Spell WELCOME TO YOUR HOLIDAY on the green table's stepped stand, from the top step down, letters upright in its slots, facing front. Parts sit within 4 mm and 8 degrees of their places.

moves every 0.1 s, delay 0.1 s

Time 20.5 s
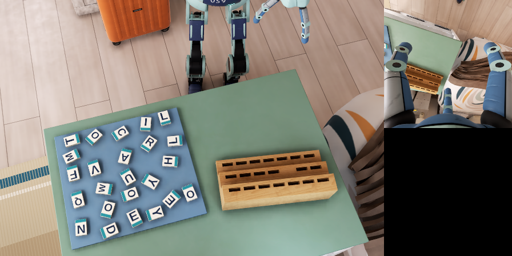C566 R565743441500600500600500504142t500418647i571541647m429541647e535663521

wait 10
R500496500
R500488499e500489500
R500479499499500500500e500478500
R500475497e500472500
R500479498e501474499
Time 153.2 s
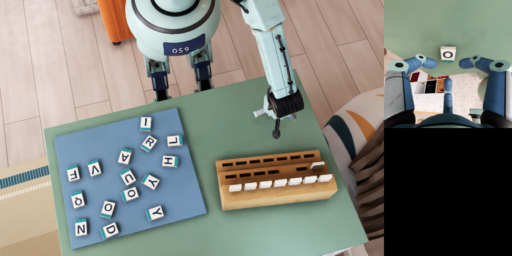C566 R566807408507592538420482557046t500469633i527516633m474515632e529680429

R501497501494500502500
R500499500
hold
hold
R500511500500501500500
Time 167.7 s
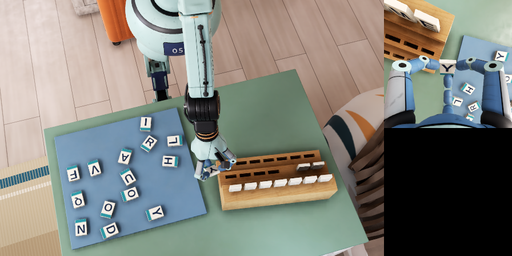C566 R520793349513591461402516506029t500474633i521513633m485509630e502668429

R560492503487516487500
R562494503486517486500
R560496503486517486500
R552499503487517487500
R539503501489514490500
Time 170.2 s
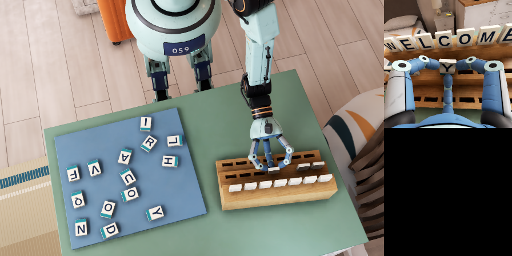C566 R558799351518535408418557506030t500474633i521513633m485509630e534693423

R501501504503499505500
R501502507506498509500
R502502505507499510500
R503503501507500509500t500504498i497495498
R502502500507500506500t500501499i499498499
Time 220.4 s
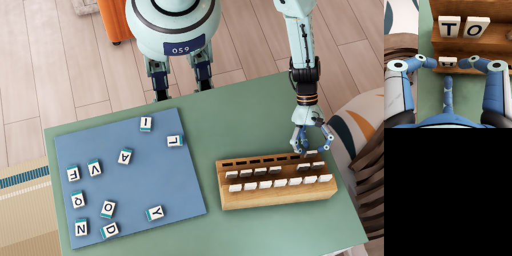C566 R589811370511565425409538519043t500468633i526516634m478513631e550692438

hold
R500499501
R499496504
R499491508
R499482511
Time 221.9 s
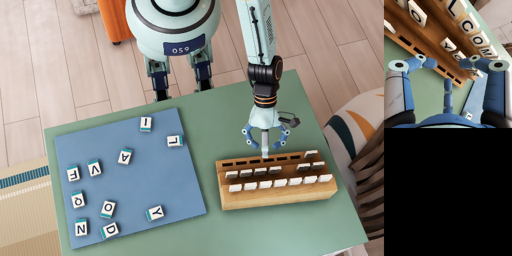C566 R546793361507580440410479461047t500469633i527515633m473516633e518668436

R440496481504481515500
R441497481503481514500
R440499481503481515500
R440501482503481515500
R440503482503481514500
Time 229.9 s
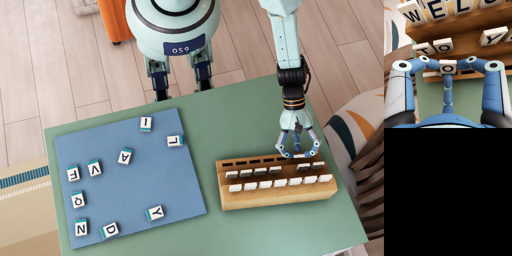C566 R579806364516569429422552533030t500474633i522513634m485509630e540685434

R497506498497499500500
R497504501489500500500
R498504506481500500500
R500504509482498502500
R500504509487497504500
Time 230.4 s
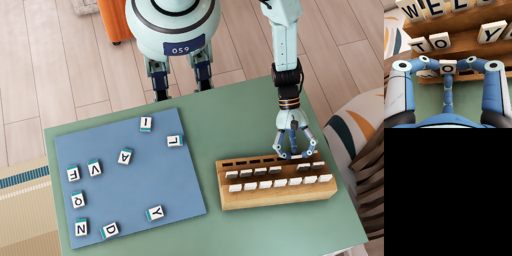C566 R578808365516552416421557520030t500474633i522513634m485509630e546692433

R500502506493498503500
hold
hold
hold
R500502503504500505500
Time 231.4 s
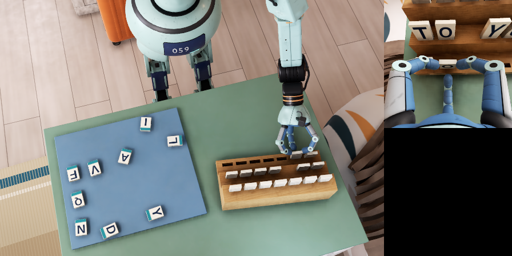C566 R578810368509562422411540522030t500474633i522512634m485509630e547690435

Rt500497500i503502500m497502500
Rt500494500i505503500m495503500
Rt500494500i505503499m492505501
Rt500494501i502501499m492504502
R501500499t500496501m494503502
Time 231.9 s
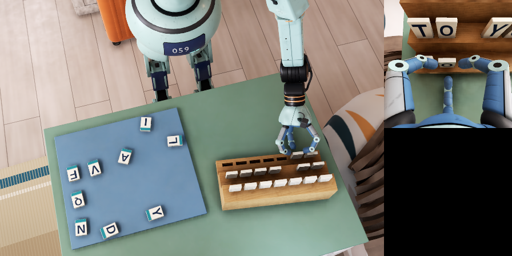C566 R578810369507564424410538523042t500470632i527516633m478513630e546690435

Rt500497501m496502502
hold
hold
hold
R500496503
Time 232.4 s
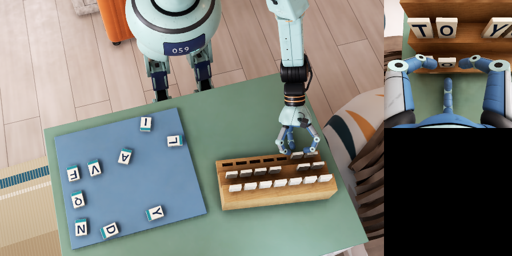C566 R578810369507564424411538523045t500469632i527515633m474515632e546690435

R500490507
R500482511t500501501
R496477512502501499500t500501500m499501500
R483483508508505492500t500502500
R468492504514509485500t500501499
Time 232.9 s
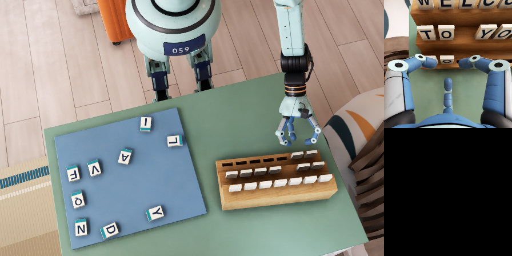C566 R575802374509567427413541528046t500468633i527515633m474515632e541680440

R455497502518513482500
R446498502521517482500
R441499503522520484500
R438500504522522486500
R436500504521524488500
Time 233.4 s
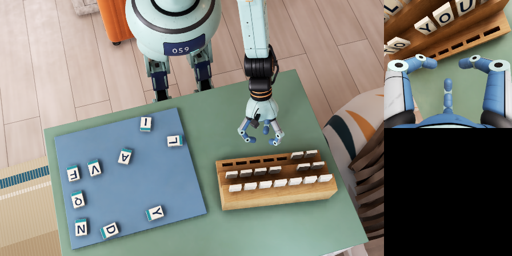C566 R546801376513587453445546569046t500469632i527515633m473516632e518668436

R436501504520525489500
R437502504519526488500
R439504504518526487500
R440505505517526487500
R441505505517526487500
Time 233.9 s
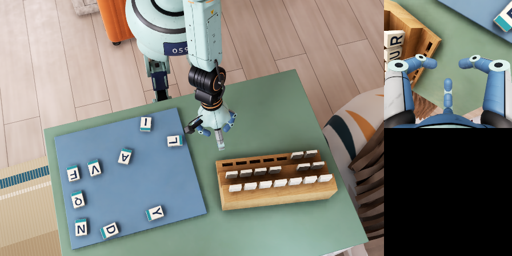C566 R513802378518596479495523597046t500469632i527515633m473516632e496665432

R444505503518526488500
R447505503519525490500
R456504503519521493500
R466504502516516495500
R481503501509508498500
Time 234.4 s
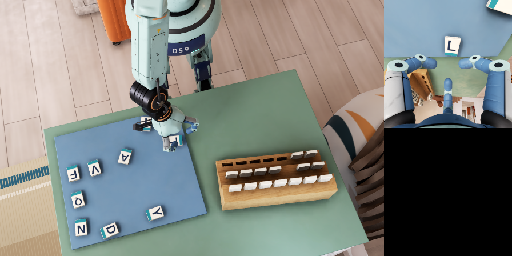C566 R487804380531595501538487592046t500469632i527515633m473516632e478671425

R494501500503502500500
hold
hold
R501500500
hold
R501500500
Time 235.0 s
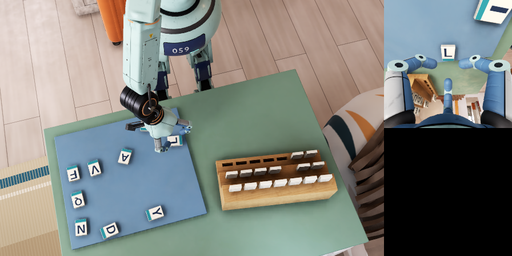C566 R486804380531595503539485591046t500469632i527515633m473516632e477671425

hold
R501500500
hold
hold
hold
R499510500
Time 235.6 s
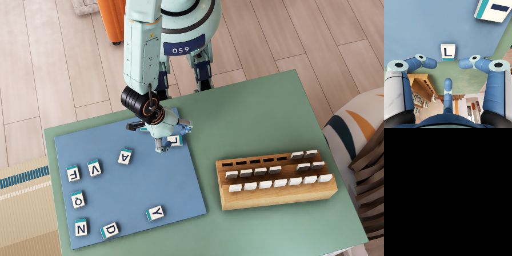C566 R486804380531595503539485591046t500469632i527515633m473516632e478671425

R499521500
R499523499
R500519500
R500514500
R500509500
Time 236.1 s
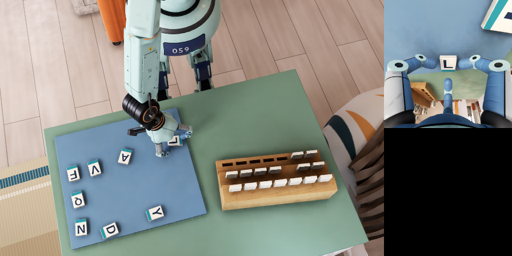C566 R486814380531595503539485591046t500469632i527515633m473516632e476678419

hold
R500501500
hold
Rt500511500i491495500m509494500
hold
Rt500506500i495497500m506496500
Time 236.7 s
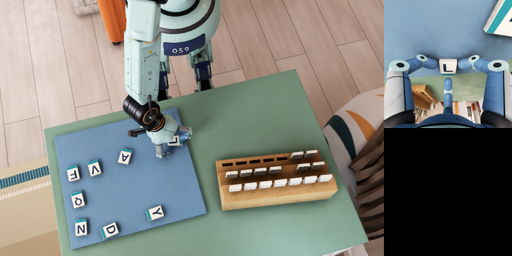C566 R486816380531595503539485591035t500475633i522514634m479512633e476679418

Rt500498500i500499499m504498500
R500501500t500501498i496496497m501500499
Rt500503497i494495495m504498497
Ri494495496
Rt500505498i494494497m503498498
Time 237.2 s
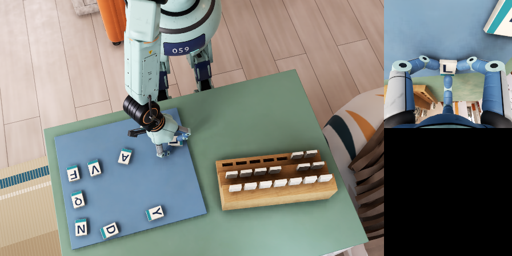C566 R486816380531595503539485591031t500474632i521514632m484509630e476679418

hold
hold
Ri496493497
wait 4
R499497500
R499493500
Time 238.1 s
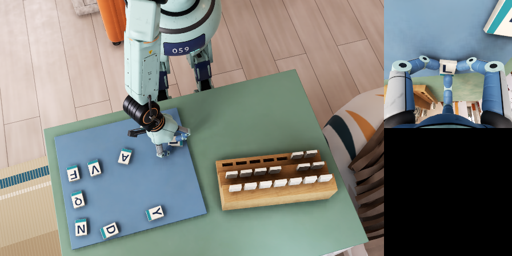C566 R486815380531595503539485591029t500474633i520514633m485508630e476678418

R500486501
R503482500499498500500
R517483497492491504500i497492497
R533486495485484507500
R545487493482478510500
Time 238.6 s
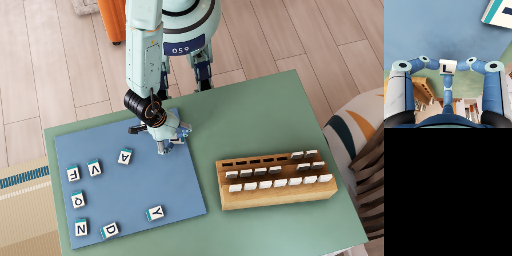C566 R491808379527596497531494595029t500474633i521514633m485508630e483671425

R552487491481474512500
R557488490480473513500
R559490490480473513500
R562492490480474512500
R564493489480474511500
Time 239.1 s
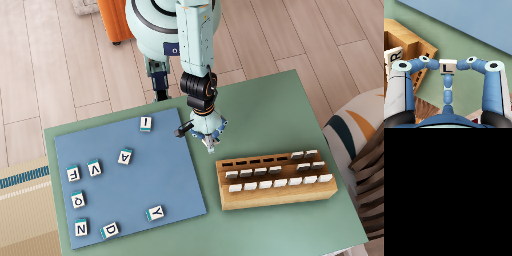C566 R520802374513595471480531593030t500474633i521513633m485508630e504666433

R566493488479475510500
R566493487478476510500
R566495487476477511500
R561498489476479512500
R550500491479483513500
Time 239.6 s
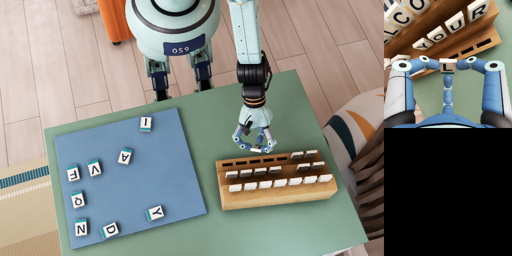C566 R555799367514579440435553554030t500474633i522513633m485508630e525672435

R536502493483489511500
R520509492490494506500
R506516492
R500512494
R499504498500500500500
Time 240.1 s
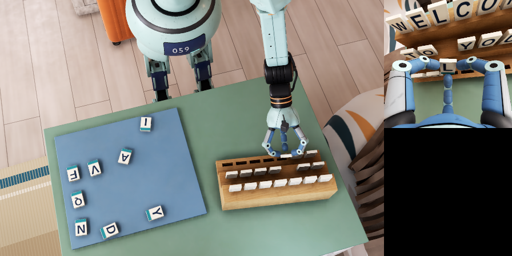C566 R569803363514567427421552533030t500474633i522513633m485508630e534681433

hold
hold
R500507501503499500500
R499513502505497501500
R498511500
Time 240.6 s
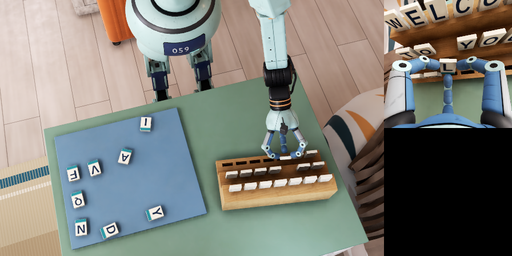C566 R568805363515569429421551533030t500474633i522513633m485508630e534682431

R497507498498499500500
R497505501488500499500
R498504506481500500500
R500504509481498502500
R500505509486497504500
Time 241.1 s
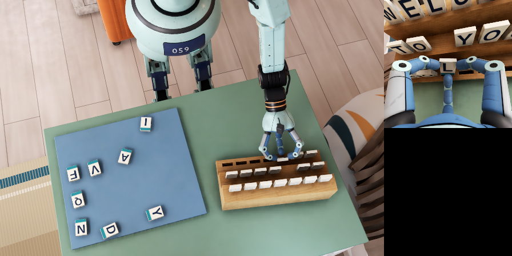C566 R567808364516556419420555522030t500474633i522513633m485508630e540690429

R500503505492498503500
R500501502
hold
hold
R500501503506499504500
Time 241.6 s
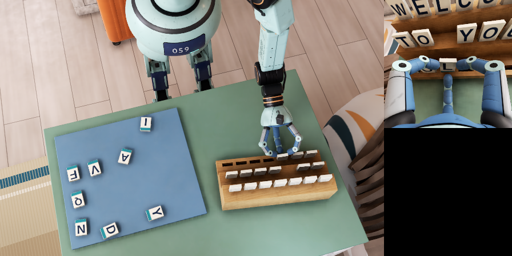C566 R567809366517548414418555514030t500474633i522513633m485508630e543693429

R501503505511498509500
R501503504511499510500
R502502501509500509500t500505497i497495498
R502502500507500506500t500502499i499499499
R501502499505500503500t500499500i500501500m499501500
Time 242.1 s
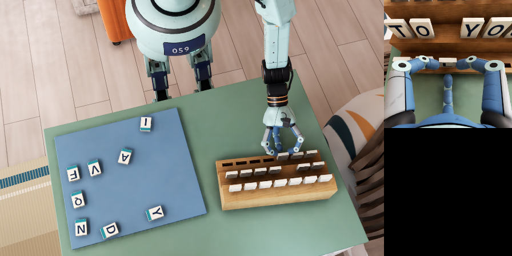C566 R568810368510563423410539520030t500474633i522512633m485508630e541687432

Rt500497500i502502500m497502500
R500500500501500501500t500494500i504503500m495503500
Rt500496500m491505502
hold
Ri501500499m494504502
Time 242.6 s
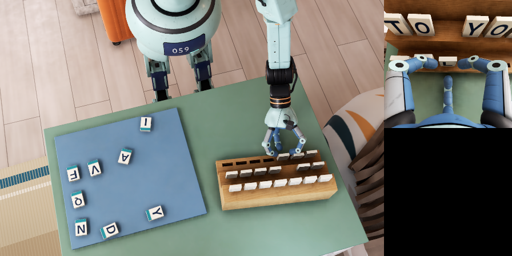C566 R568811368508566425409536522041t500469633i526515633m479512630e541687432

Rt500501499
Rm498501501
R500496503t500501500
R499490508
R499482511
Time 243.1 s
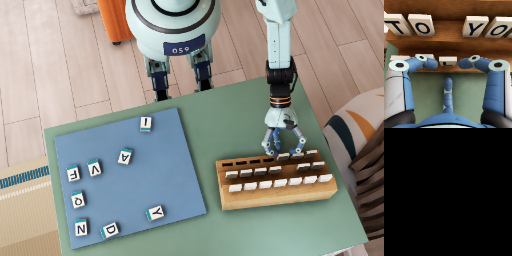C566 R568810369508566425409536522044t500470632i526515632m475515632e540685434

R497477513501502499500t500499500i501501500m498501500
R488483510505511496500
R477492507510520492500
R468498506512526489500t500499500
R463498507513530488500
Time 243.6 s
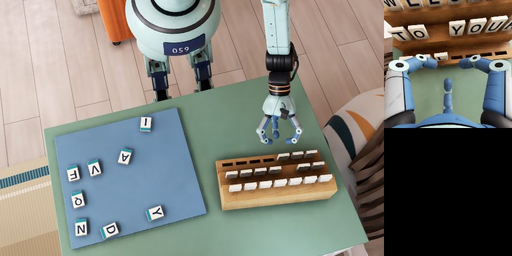C566 R560802374500572431419541543046t500469633i527516632m473516632e534675439

R460499508513531487500
R460499508512531486500
R459499508511531486500
R458499508510532485500
R457500508508532485500
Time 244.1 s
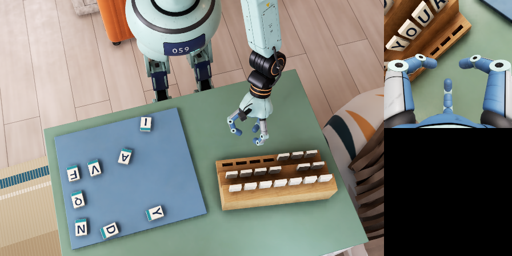C566 R538802379487588454470541586047t500469633i527516632m473516632e520668438

R457500509506531486500
R458500509505531486500
R458501509504532486500
R459501509503533486500
R459501509502533487500
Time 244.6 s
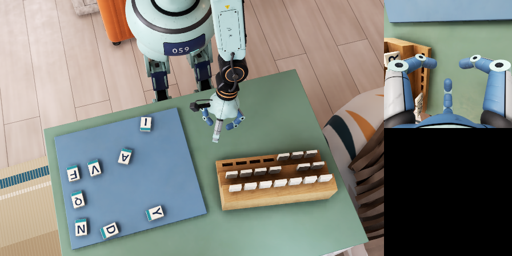C566 R515802384490595471536531588047t500469633i527516632m473516632e505663437

R460501509501532488500
R461502509500532488500
R461502509499533488500
R462501509499533488500
R463501509498533489500
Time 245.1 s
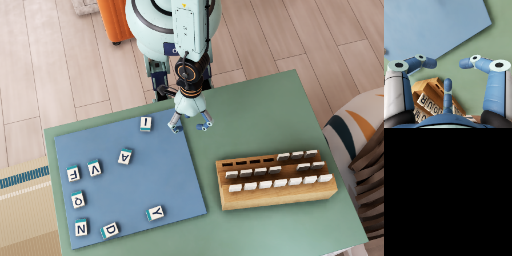C566 R493802388497597475586515548047t500469633i527516632m473516632e492661437

R464502509498533489500
R465502508497533490500
R466502508496533490500
R467502507495534490500
R469501507495533490500
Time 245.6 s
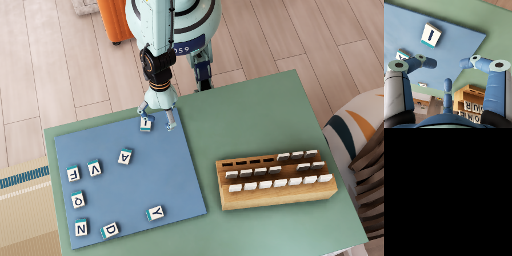C566 R474803393500595470599495486047t500469633i527516632m473516632e480661437

R474501506496528492500
R480501505496522494500
R489501502497513497500
hold
hold
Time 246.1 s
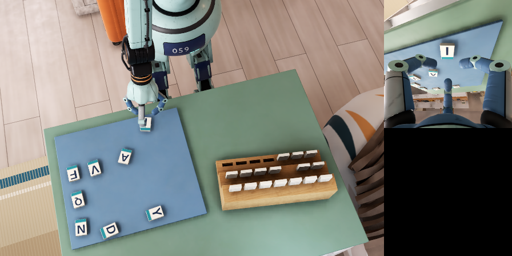C566 R463804395498593464584482449047t500469633i527516632m473516632e474661437

hold
R500510501
R499520502500498500500
R499522501
R500519501
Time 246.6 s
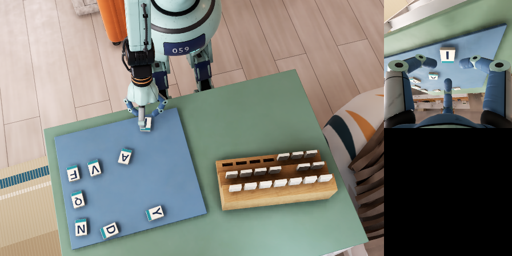C566 R463810395499593464585482450047t500469633i527516632m473516632e472666431

R500514500
R500509500
R500505500
hold
hold
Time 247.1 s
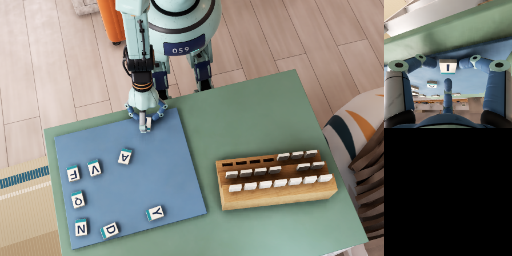C566 R463815395499593464585482450047t500469633i527516632m473516632e470670427

Rt500505500i495497500m505497500
Rt500511500i490494500m510494500
hold
Rt500505500i496497500m504498500
Rt500500498i498497498
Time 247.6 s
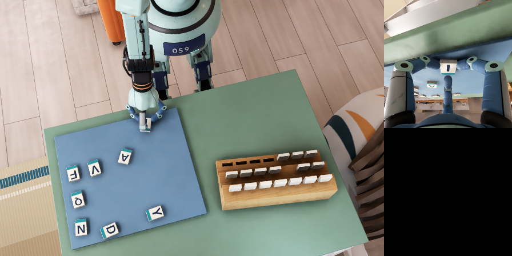C566 R463815395499593464585482450032t500475634i522514634m481511632e471670427

Rt500502497i496495496m502499498
Rt500504497i494494495m504498497
hold
Rt500506498i495494497
hold
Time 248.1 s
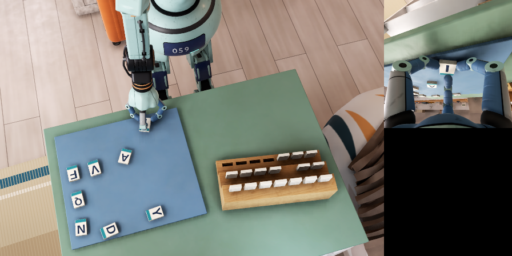C566 R463815395499593464585482450030t500474633i520514632m484509630e470670427

hold
R500497500
R500493500
R500486500
R502482500500502499500
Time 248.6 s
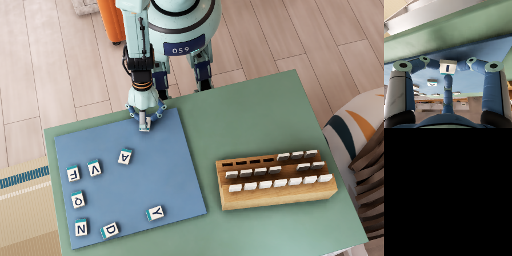C566 R463812395499593464585482450030t500475633i520514633m485509630e471668430

R509485497499510496500
R517490494498520492500
R524492490496527489500t500505497i496492497
R529492486495529487500
R533492486495530485500
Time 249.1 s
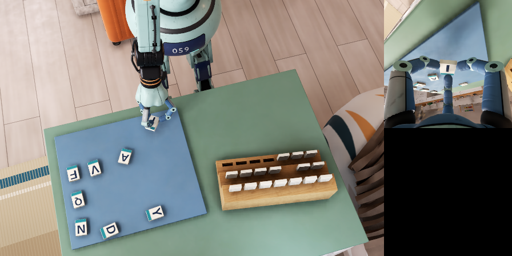C566 R473806391499591460556467424030t500475633i521514633m485509630e480663434

R536493487494529484500
R539494489495529483500
R540495491496528482500
R541495489496528482500
R541496487496527481500
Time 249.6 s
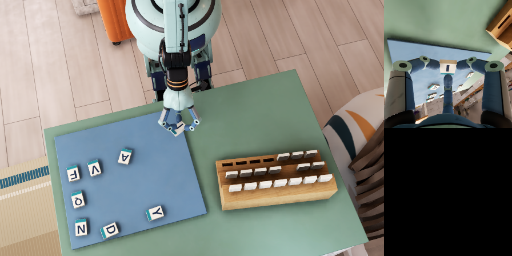C566 R495802385502588452496452412030t500475633i521514633m485509630e493662435

R542496486496527480500
R541496485496527479500
R541496486497526479500
R540496487498526479500
R539497487498526478500
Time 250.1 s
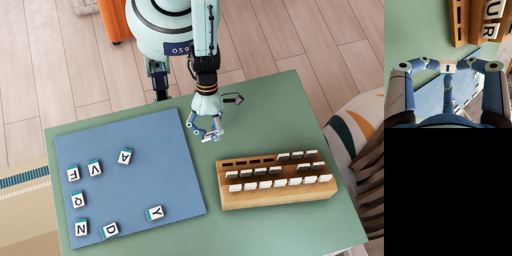C566 R518800377508583445437461433030t500475633i521514633m485509630e505664435

R539498486498525477500
R537498487498525477500
R536498488499525477500
R534498489500525477500
R533498489500525477500
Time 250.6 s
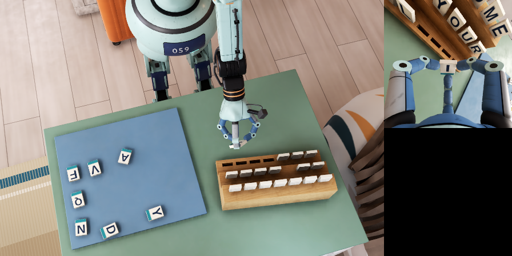C566 R538799370513577438403496475030t500475633i521514633m485509630e515668434

R531499490500524477500
R529500490500525477500
R527500490501525477500
R525500491501523477500
R520500494501520480500
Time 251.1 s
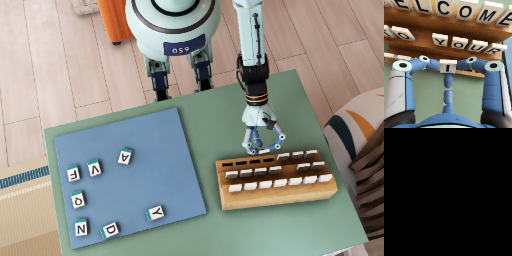C566 R554799365515572433410538521030t500475633i521514633m485509630e524673433

R514501495501516484500
R508508494500509491500
R503515492
R501512494
hold
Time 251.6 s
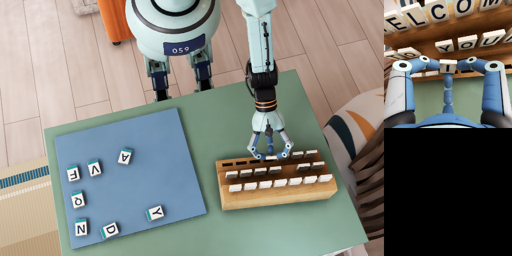C566 R558803362515571431421551534030t500475633i521514633m485509630e528678430

hold
hold
R499507501501498500500
R498513501501496500500
R497511499499497500500
